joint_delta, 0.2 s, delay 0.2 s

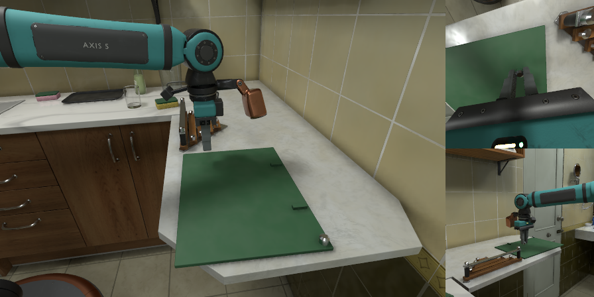R joints 8 1 96 -1 82 16, 664 -89 981, 0 -1 -100, 40 92 -1, 16. Camera 424 -580 1270, 44 75 -49, 85 -52 -3

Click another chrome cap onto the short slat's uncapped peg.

R410548445506505590484
